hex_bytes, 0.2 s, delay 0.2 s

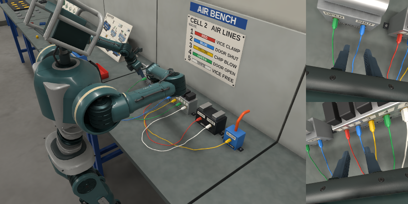R 50 802 1246, 23 85 47, 55 29 -78, 32. L -74 802 1419, 38 89 24, 58 -2 -82, 32. Base. Camera 943, 0 58 81, 100 0 0

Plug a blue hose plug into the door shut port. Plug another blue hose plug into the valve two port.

done
